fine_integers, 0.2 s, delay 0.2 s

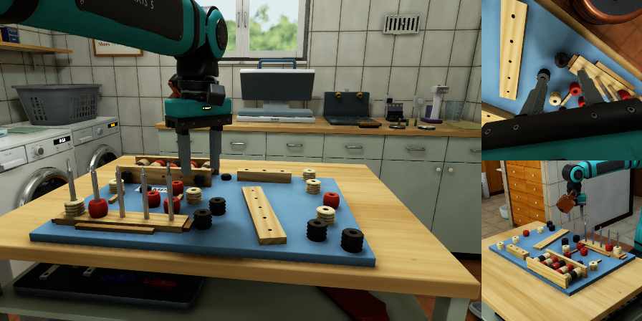R 498 -114 1023, 1 1 -100, -67 74 0, 50. Camera -37 -218 1180, 96 6 -26, 6 -100 0
49768,-11368,102280,-11211,29257,53,5045

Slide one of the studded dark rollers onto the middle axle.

49746,-11581,95618,-11231,29293,10,5045
